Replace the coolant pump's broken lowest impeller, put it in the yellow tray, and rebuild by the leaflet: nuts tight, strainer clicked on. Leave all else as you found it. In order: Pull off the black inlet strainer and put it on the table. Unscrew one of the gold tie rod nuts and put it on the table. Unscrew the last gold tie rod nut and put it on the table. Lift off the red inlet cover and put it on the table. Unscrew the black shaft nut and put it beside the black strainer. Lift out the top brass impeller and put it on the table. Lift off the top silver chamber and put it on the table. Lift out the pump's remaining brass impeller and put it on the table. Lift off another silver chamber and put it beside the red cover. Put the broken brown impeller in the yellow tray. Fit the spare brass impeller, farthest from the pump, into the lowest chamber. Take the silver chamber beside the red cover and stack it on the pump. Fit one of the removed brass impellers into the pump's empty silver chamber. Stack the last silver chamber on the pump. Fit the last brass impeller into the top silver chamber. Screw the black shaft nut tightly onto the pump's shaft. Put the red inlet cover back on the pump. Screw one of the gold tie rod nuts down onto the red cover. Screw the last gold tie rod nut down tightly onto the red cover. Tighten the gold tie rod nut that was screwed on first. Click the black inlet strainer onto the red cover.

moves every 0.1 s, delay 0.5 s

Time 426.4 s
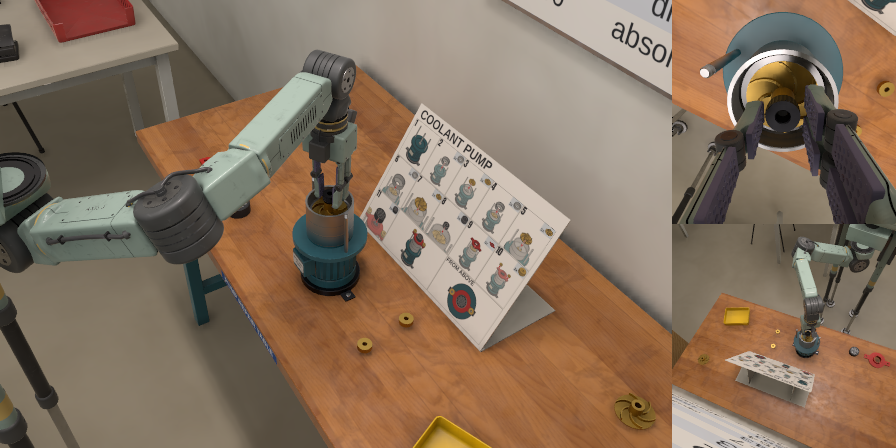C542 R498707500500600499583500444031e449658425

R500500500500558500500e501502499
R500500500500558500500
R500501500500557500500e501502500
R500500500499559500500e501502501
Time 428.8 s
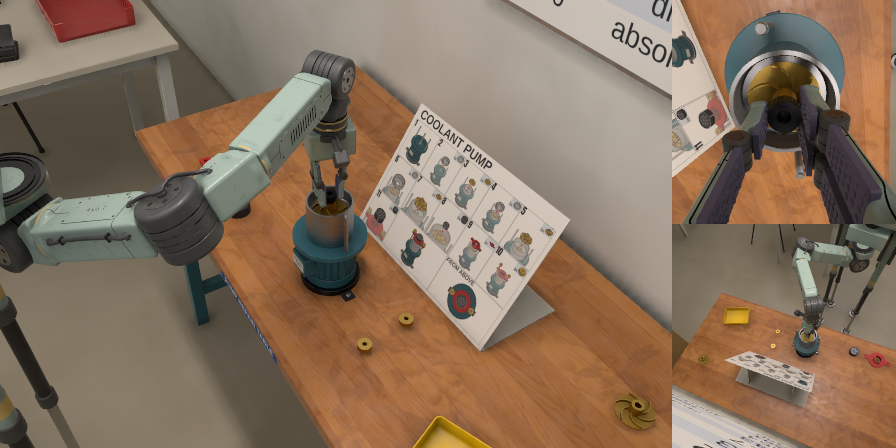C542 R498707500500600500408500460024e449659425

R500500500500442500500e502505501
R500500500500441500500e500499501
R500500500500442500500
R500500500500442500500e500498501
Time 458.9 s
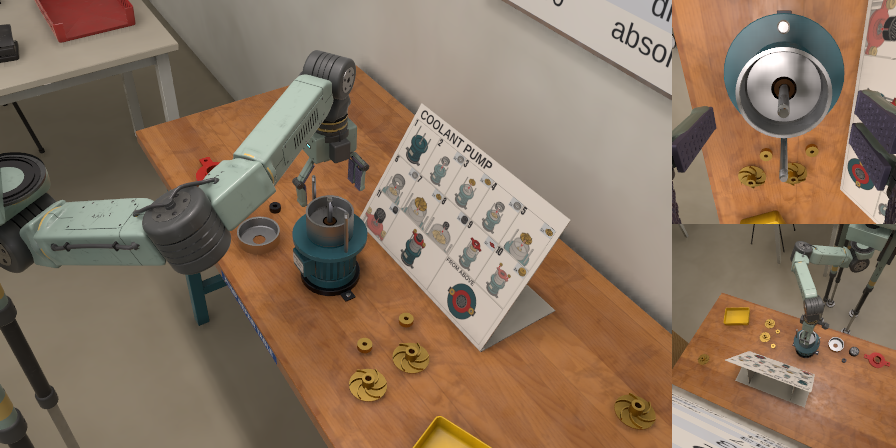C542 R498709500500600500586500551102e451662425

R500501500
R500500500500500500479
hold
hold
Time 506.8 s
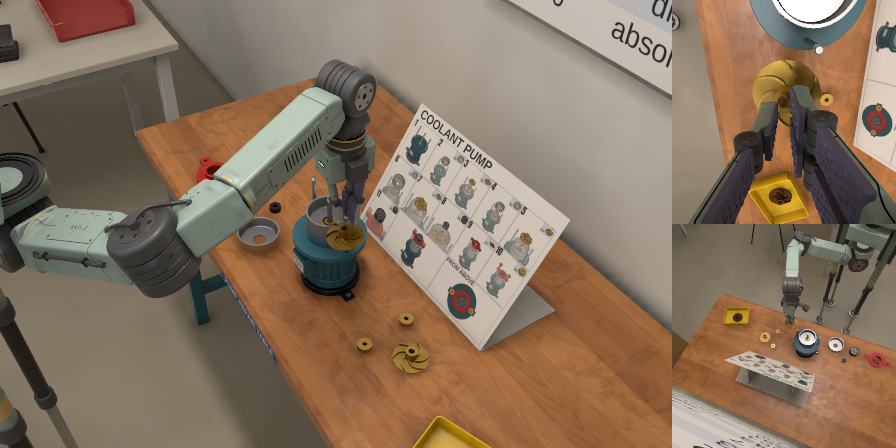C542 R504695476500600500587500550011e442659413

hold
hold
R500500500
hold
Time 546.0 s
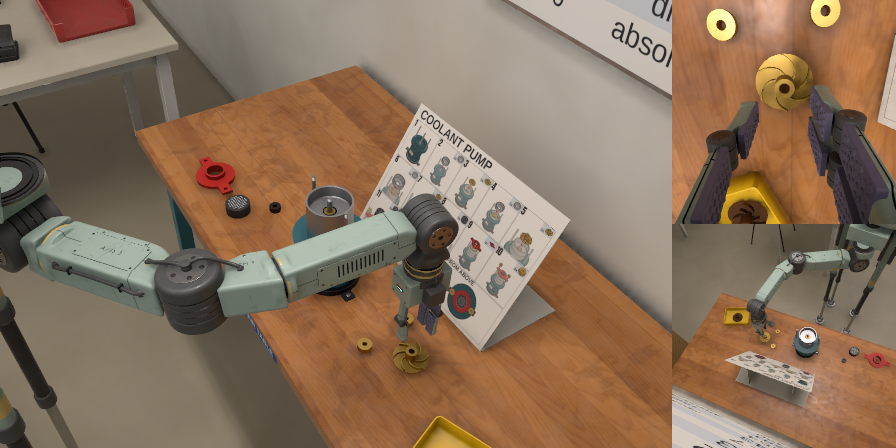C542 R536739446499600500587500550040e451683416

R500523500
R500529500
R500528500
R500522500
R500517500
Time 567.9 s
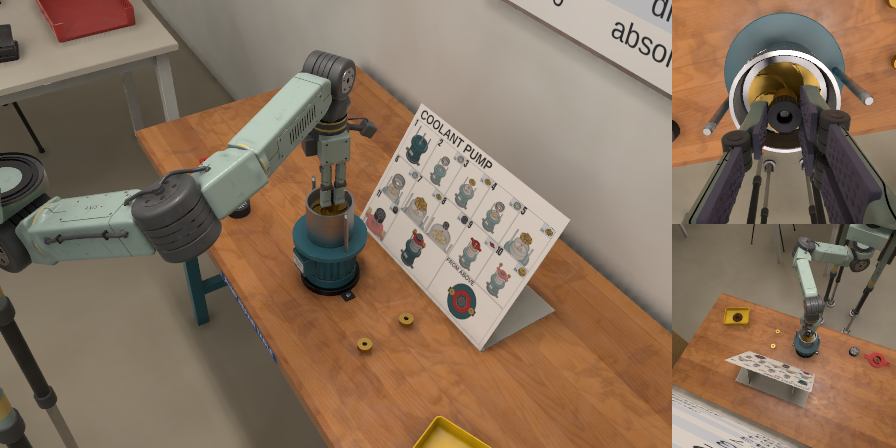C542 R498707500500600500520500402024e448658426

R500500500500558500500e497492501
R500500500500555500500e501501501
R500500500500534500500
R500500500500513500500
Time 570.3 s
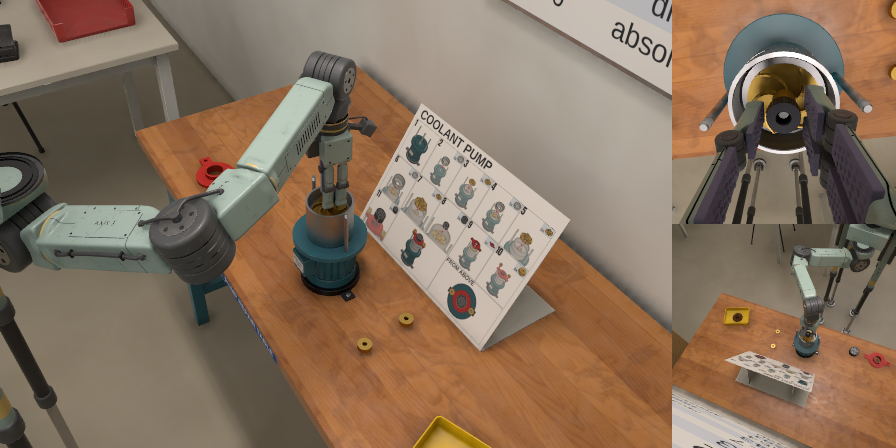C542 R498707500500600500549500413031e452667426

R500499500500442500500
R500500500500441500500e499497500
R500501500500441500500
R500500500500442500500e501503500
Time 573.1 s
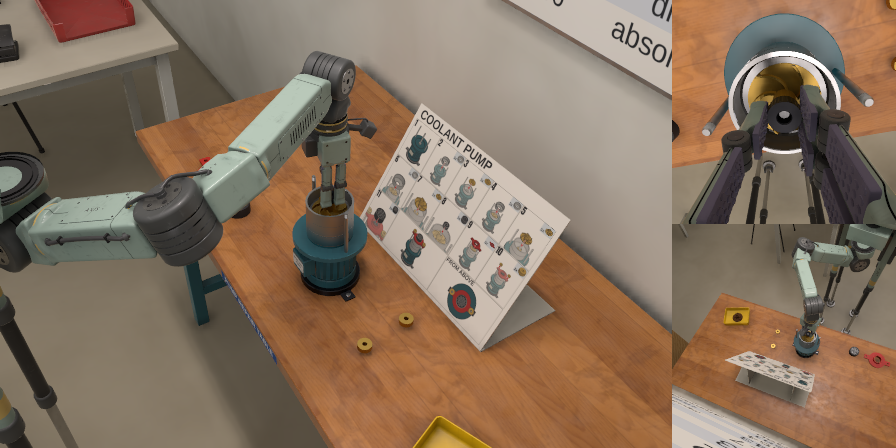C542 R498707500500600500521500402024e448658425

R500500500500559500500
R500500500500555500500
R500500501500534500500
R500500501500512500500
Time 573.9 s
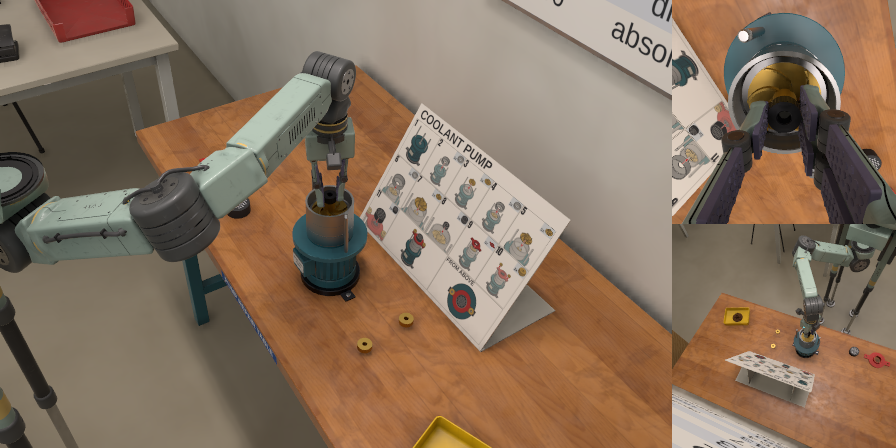C542 R498707500500600500400500498024e447655426

R500500500500474500500
R500500499500453500500
R500500499500444500500
R500500501500443500500e507517499
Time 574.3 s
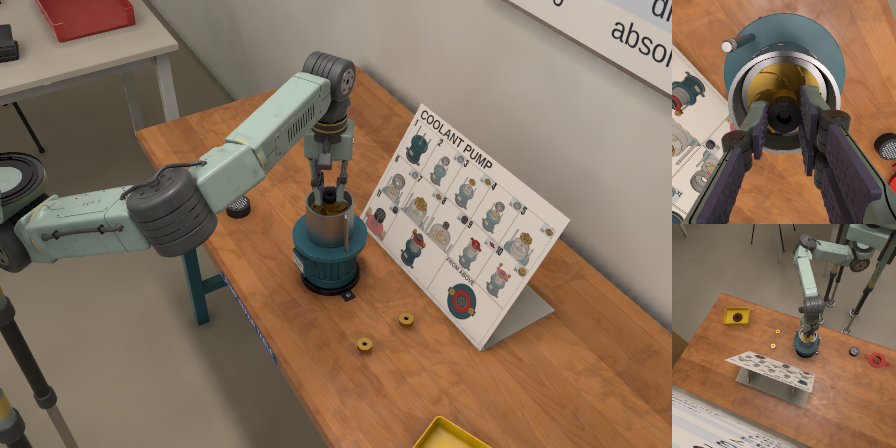C542 R498707500500600500400500509024e446654426

R500500500500442500500
R500501500500441500500
R500500500500441500500
R500500500500442500500
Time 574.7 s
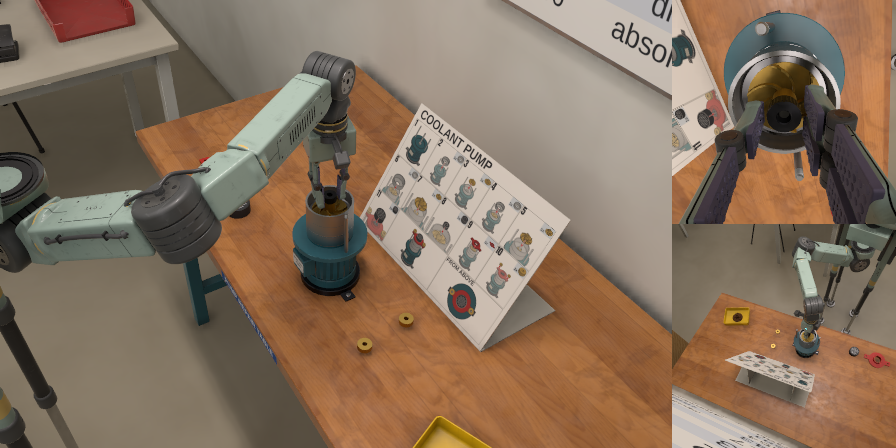C542 R498707500500600500408500460031e448657426

R500501500500442500500
R500500500500441499500e501501500
R500500500500443499500
R500500500500442500500
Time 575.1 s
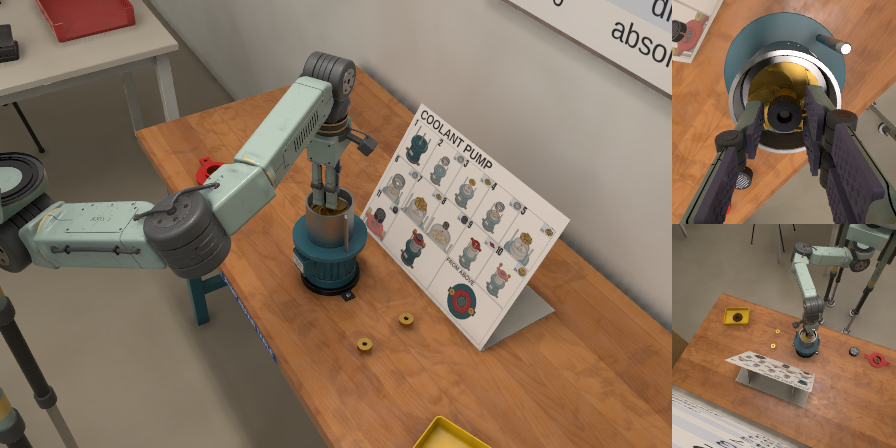C542 R498707500500600500474500403031e450664425

R500501500500441500500e499496501
R500500500500442500500
R499499499500441500500
R500500500500442500500e500499500
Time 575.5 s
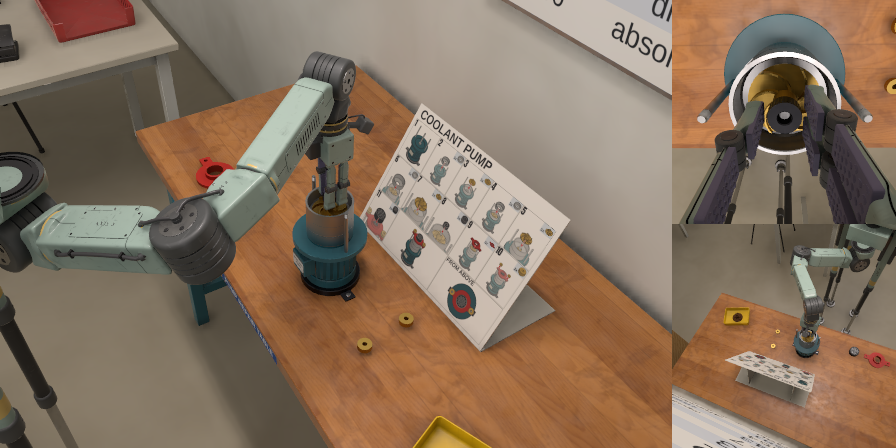C542 R498707500500600500558500419031e452667425

R501500500500442500500e498493500
R500499500500442500500
R500500500500441500500e500502500
R500501500500441500500e499496501
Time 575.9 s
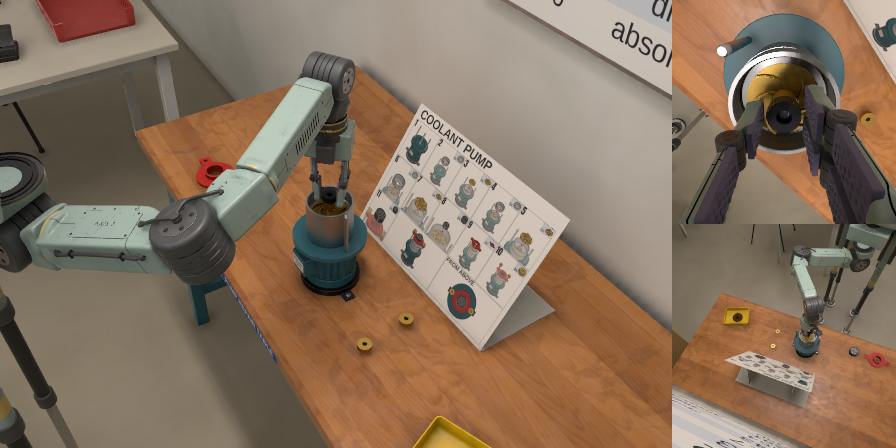C542 R498707500500600500600500496031e452667425

R500500500500441500500
R500500500500445500489
R500501500500468500500
R500500500500494500500
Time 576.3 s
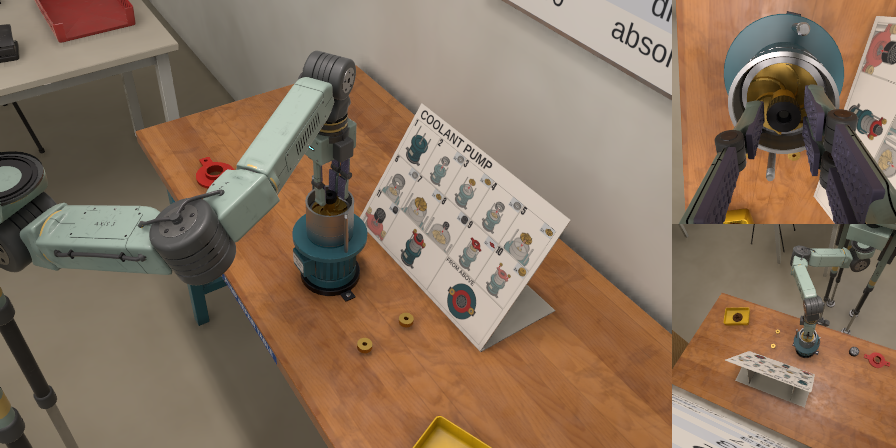C542 R498707500500600500566500575031e452667425

R500499501500524500500
R500499501500548500500
R500500501500556500500
R500500501500559500500
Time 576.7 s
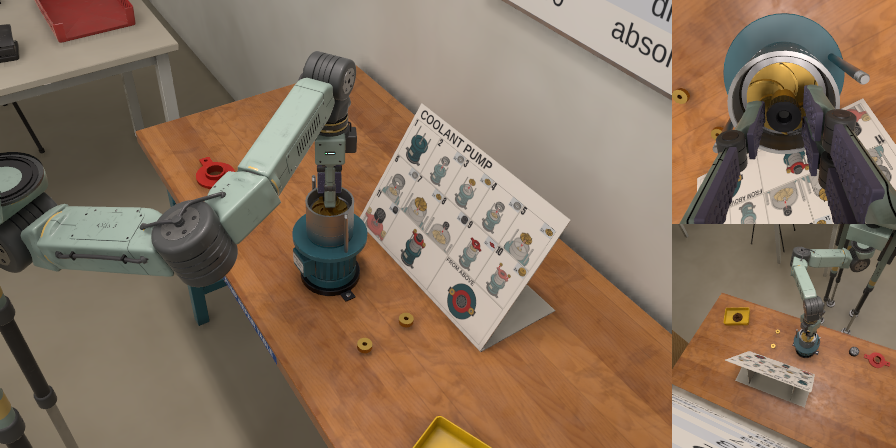C542 R498707500500600500491500600027e452669426

R500500501500560500500
R500500501500559500500
R500500501500558500500
R500500501499558500500
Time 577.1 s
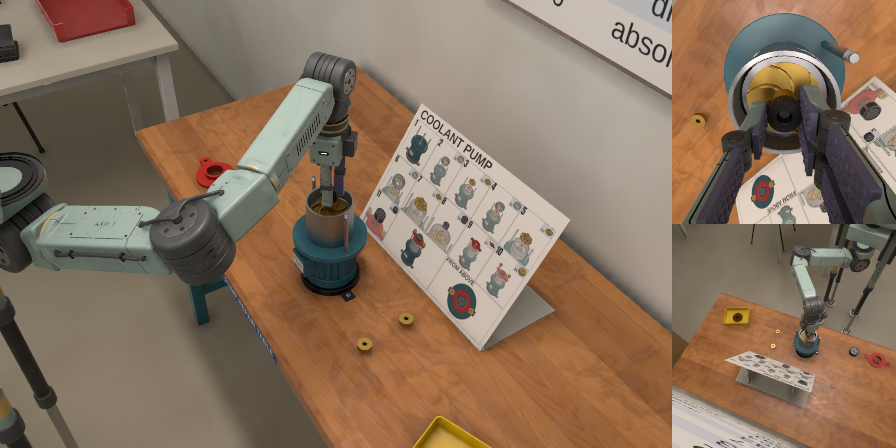C542 R498707500500600500534500594024e452667425

R500500501499560500500e497491502
R500499501500558500500e498496500
R500499501500557500500
R501499500500559499500e500500500
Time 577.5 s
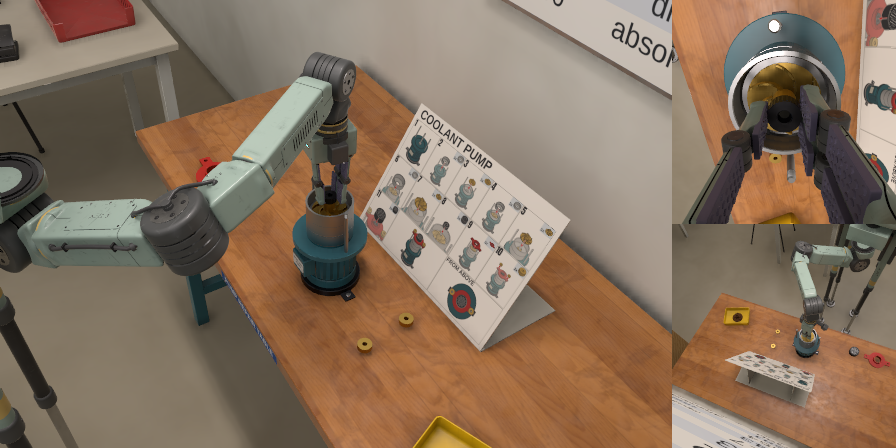C542 R498707500500600500595500532024e450662425

R501499500500558499500
R500499500500559500500e501502499
R500499500500559500500e501501500
R500499500500558500500e500501500
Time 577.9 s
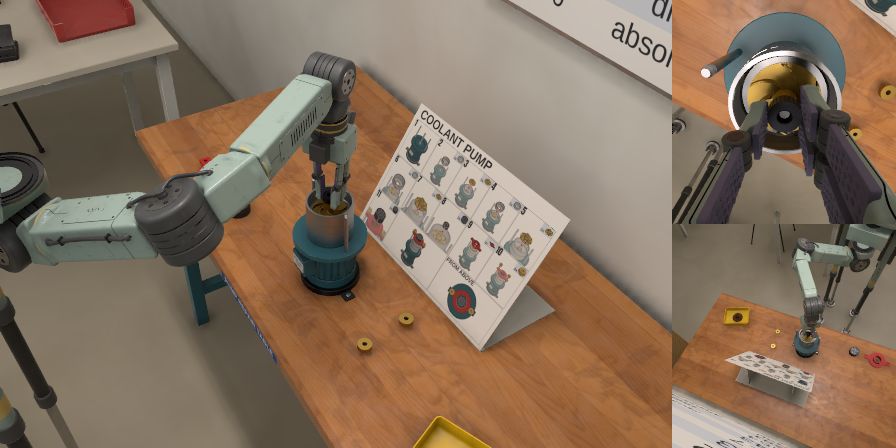C542 R498708500500600500584500445024e448658426

R500499500500559500500e500501500
R500499500500558500500e500498501
R500499500500559500500e501501500
R500499500500558500500
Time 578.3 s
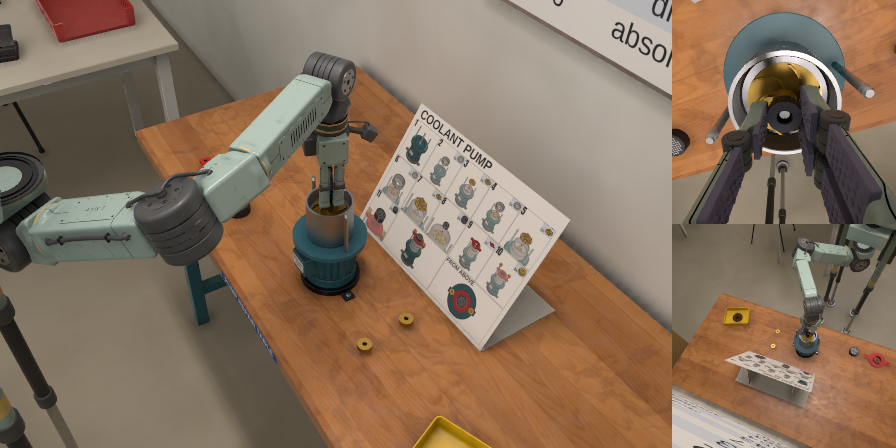C542 R498708500500600500510500401024e448658426

R500499500500558500500e497491502
R500499500500554500500e500499501
R500499500500534500500
R500499500500511500500
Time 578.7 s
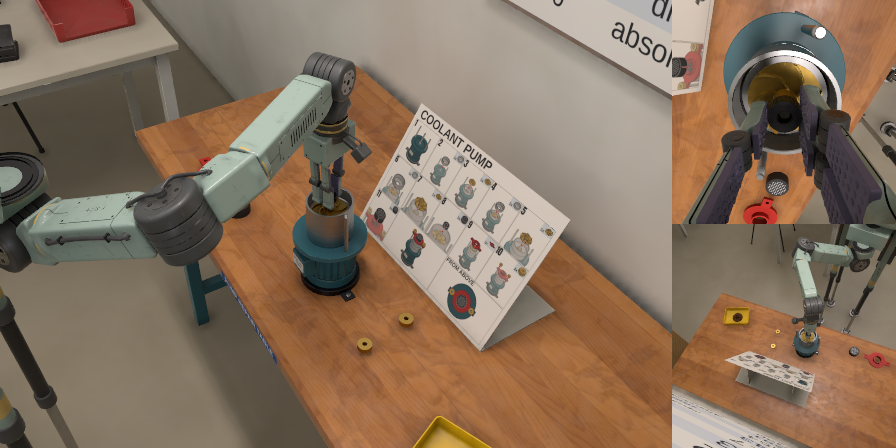C542 R498708500500600500428500430024e448658425

hold
hold
hold
hold
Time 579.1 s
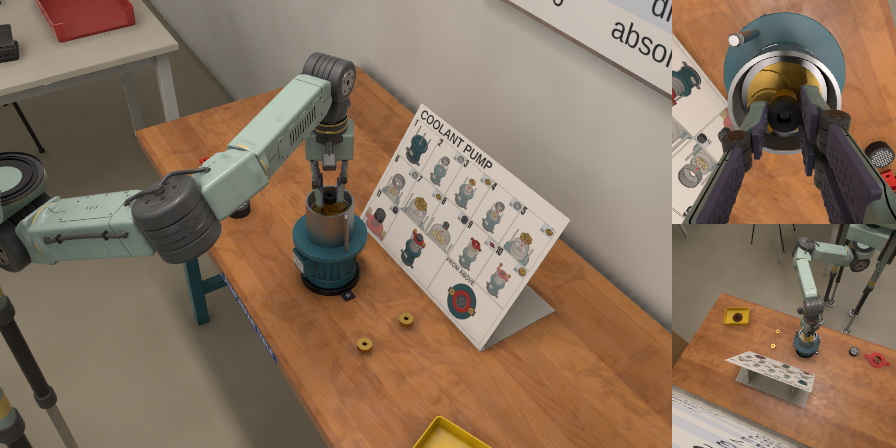C542 R498708500500600500400500505024e448657425

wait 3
R500499500500499500510
R500499500500495500507
R500499500500475500500e504509500
R500500500500454500500
R500501499500446500500
R500500500499443500500
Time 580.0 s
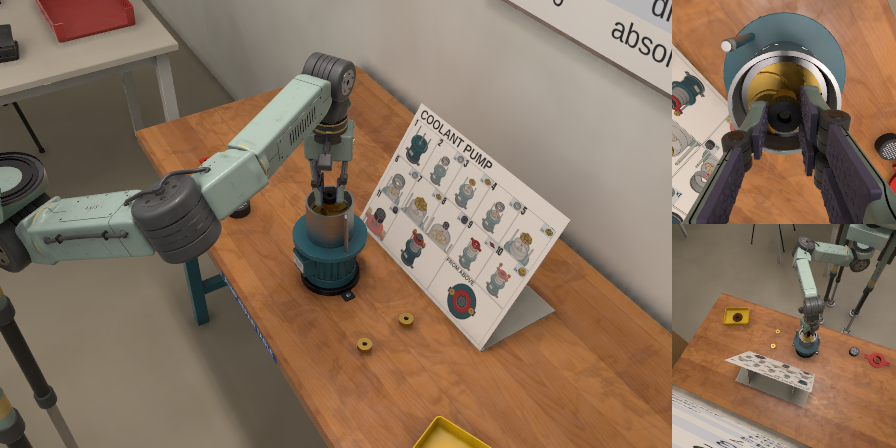C542 R498708500500600500400500509024e448657425

R500500500499443500500
R500501500500445500500
R500500500500445500500
R500500500500444500500
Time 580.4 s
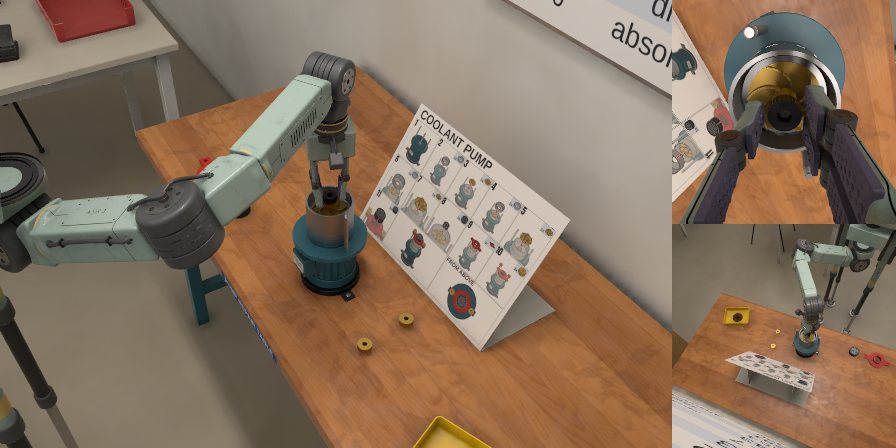C542 R498707500500600500404500473031e449660425

R500500500500444500500e500501499
R500500500500443500500
R499500500500443500500
R500501500500443500500e500500500
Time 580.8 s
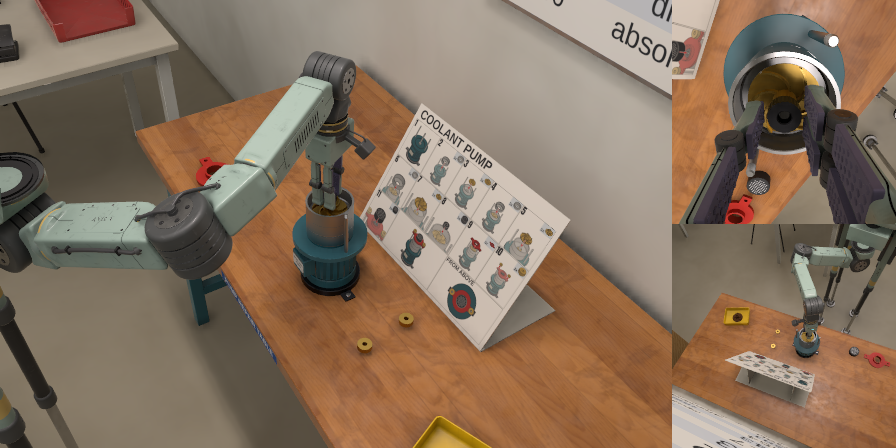C542 R498707500500600500458500409031e451665425

R500500500500444500500e498494500
R500499500500444500500
R500500500500443500500e501501501
R500501500500445500500e499496500
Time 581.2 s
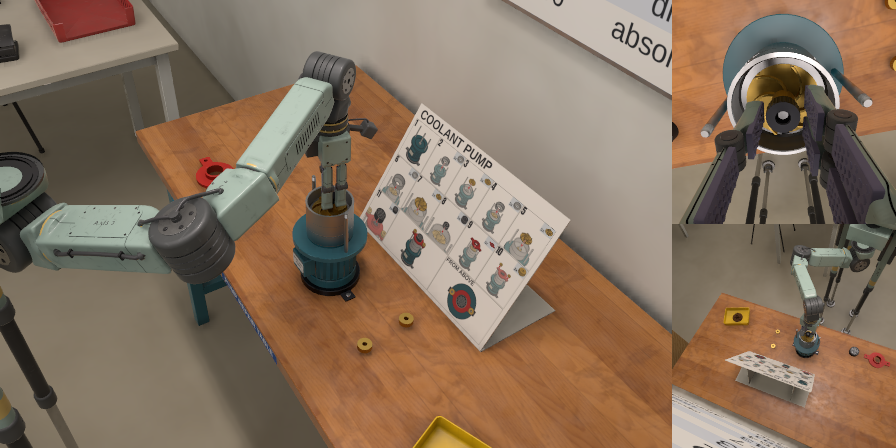C542 R498707500500600500541500409031e452667425

R500500500500444500500
R500499500500445500500
R500500500500444500500e499497500
R500500500500443500500
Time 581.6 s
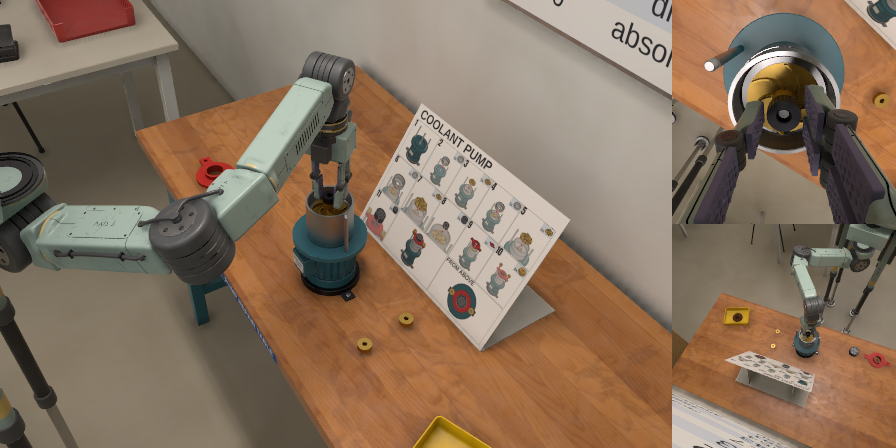C542 R498707500500600500597500474031e452668425

R500499499500444500500
R500501500500445500500e499496500
R500501500500443500500e498493500
R500499500500443500500
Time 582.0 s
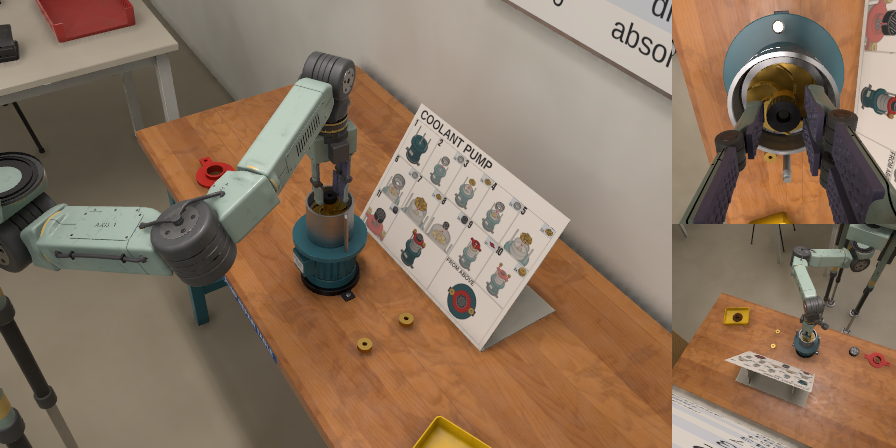C542 R498707500500600500584500555031e452669425

R500500500500443500500
R500501500500448500484
R500500500500467500500
hold
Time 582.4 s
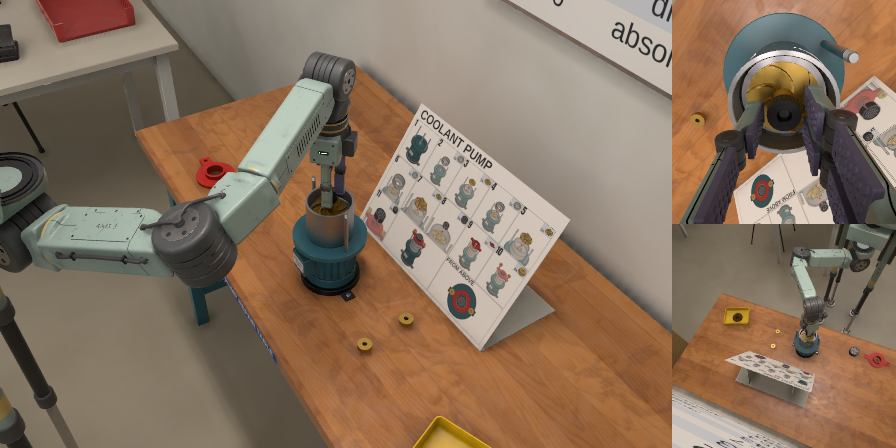C542 R498708500500600500513500599031e452668425

R500500500500499500500
hold
hold
hold
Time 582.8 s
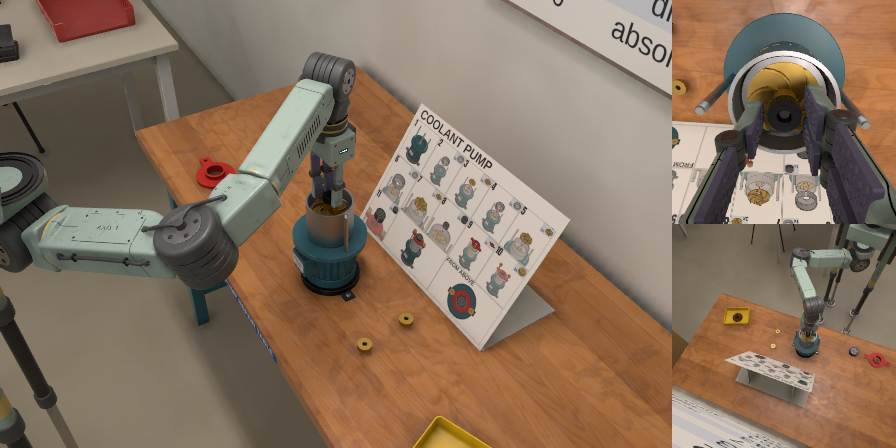C542 R498707500500600500434500575031e453670425

R500500500
hold
hold
hold
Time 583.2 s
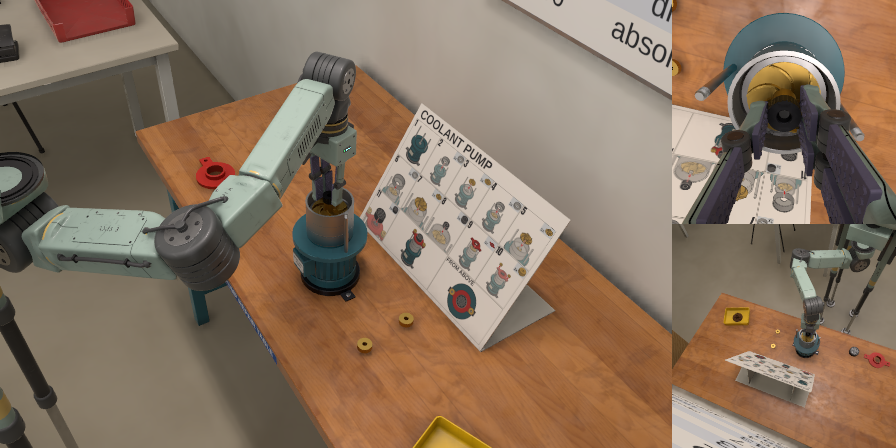C542 R498707500500600500427500569024e453671426

hold
R500501500
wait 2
R500501500500523500500
R500501500500547500500
R500501500500556500500
R500501500500557500500
R500501500500557500500
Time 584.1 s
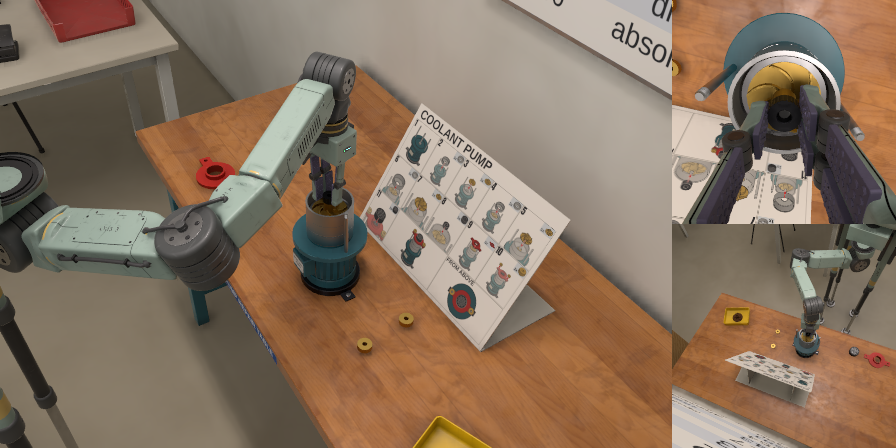C542 R498707500500600500428500569024e453671426

R500501500500557500500
R500501500500556500500
R500501500500557500500e494483501
R500501500500556500500
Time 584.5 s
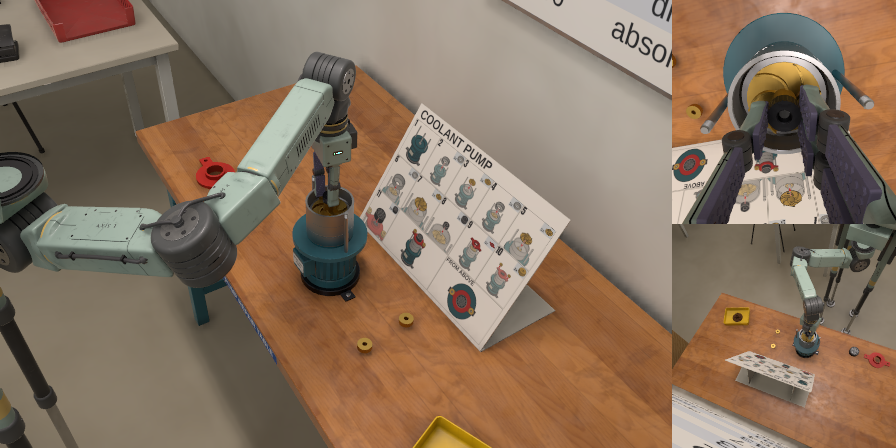C542 R498707500500600500475500597024e452668425

R500501500500556500500
R500501500500556500500e499497501
R500501500500555500500e501502500
R501501500500555500500
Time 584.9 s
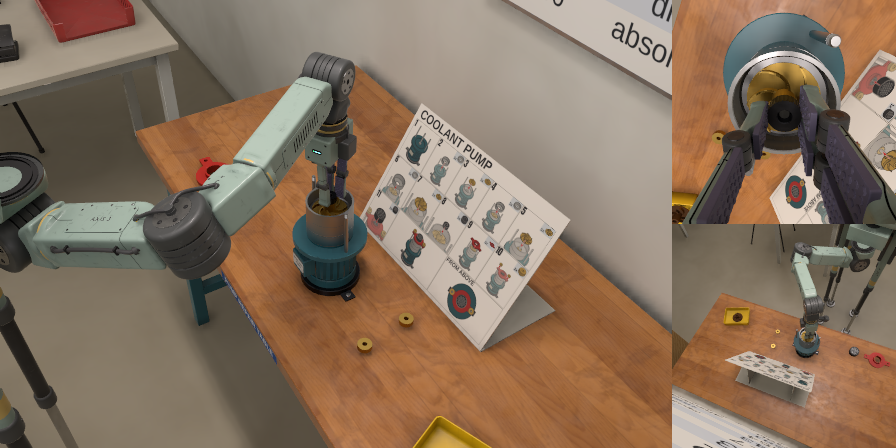C542 R498707500500600500558500582024e450663425

R501501500500555500500e501501501
R501501500500557500500
R500501500500556500500e502504500
R500501500500556500500
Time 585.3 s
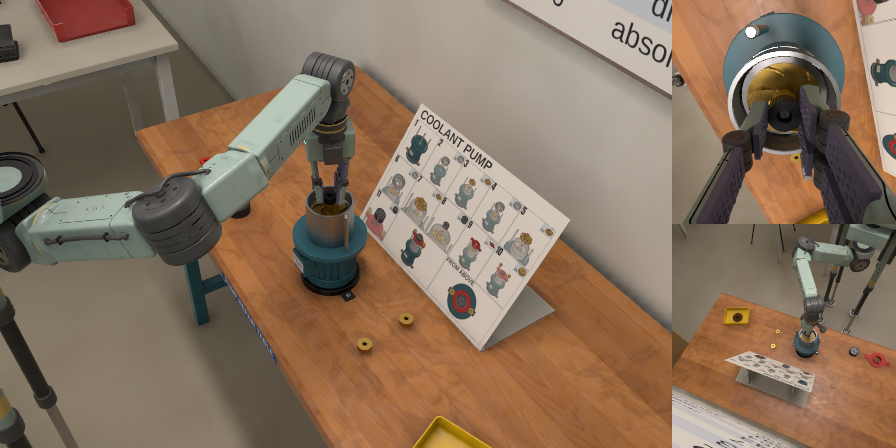C542 R498707500500600500600500509024e448658425

R500501500500557500500e500499500
R500501500500557500500e501503499
R500501500500557500500
R500501500500556500500e501504499
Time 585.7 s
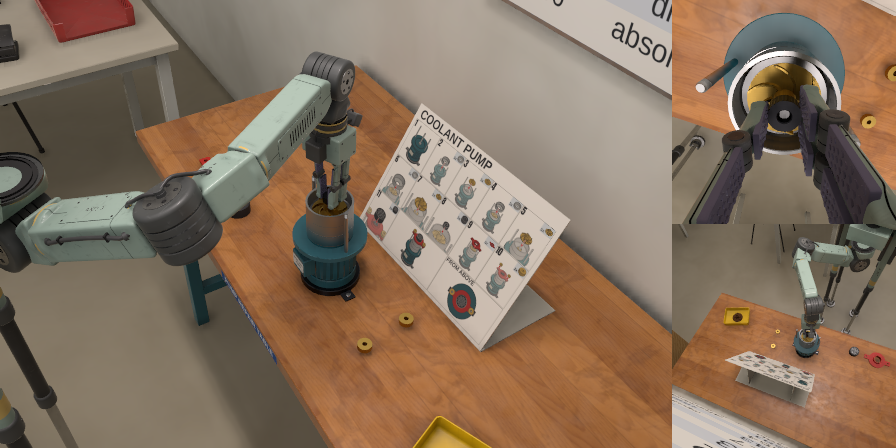C542 R498708500500600500573500431024e448657426

R500501499500554500500
R500501499500544500500
R500501500500535500500e501502500
R500501500500531500500e504510498
